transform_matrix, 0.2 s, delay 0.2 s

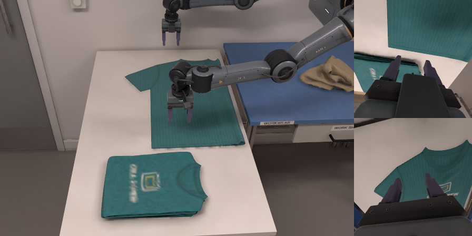R 664 -341 940, 1 0 -100, -100 0 -1, 61. L 668 273 939, 1 0 -100, -100 1 -1, 63. Base. Camera 772 1340 1845, -7 -76 -64, -100 7 2
right matrix: -0.002 -1.000 0.007 0.664 -1.000 0.002 0.001 -0.341 -0.001 -0.007 -1.000 0.940; gripper: 0.061
left matrix: -0.006 -1.000 0.006 0.668 -1.000 0.006 0.002 0.273 -0.002 -0.006 -1.000 0.939; gripper: 0.063
base: 0.000 0.000 0.000

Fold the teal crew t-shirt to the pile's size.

right matrix: -0.002 -1.000 0.006 0.664 -1.000 0.002 0.000 -0.341 0.000 -0.006 -1.000 0.899
left matrix: -0.006 -1.000 0.006 0.668 -1.000 0.006 0.002 0.273 -0.002 -0.006 -1.000 0.899
